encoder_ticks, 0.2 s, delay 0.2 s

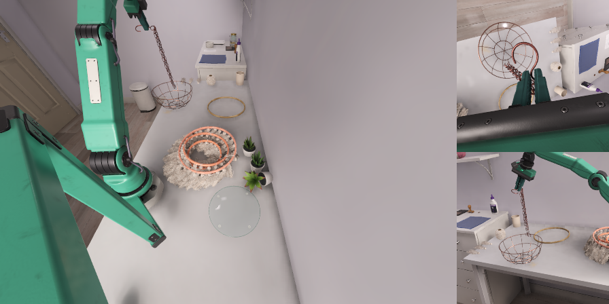R joints -47 36 30 84 92, 429 466 452, 34 37 -86, 61 61 50, 8. Camera 36 -465 585, 48 47 -74, 70 -72 0
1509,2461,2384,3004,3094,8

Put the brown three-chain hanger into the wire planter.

1501,2542,2419,2976,3104,0
